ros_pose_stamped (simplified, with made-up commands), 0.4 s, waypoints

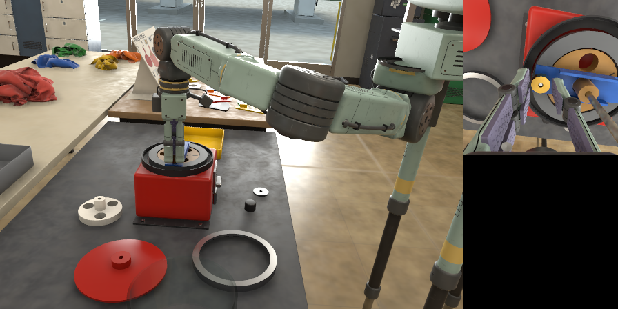R 712 -21 177, 0 0 -100, 16 -99 0, 29. Base. Camera 568 794 554, 1 -91 -42, -100 -4 6
pose: {position: {x: 0.7117, y: -0.0211, z: 0.1772}, orientation: {x: 0.997, y: 0.079, z: 0.002, w: 0.001}}
gripper: {position: 0.0288}
base: {forward: 0.0000, left: 0.0000, turn_left: 0.000}

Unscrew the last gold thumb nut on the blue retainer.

pose: {position: {x: 0.7118, y: -0.0220, z: 0.1771}, orientation: {x: 0.932, y: -0.362, z: 0.000, w: 0.000}}
gripper: {position: 0.0283}
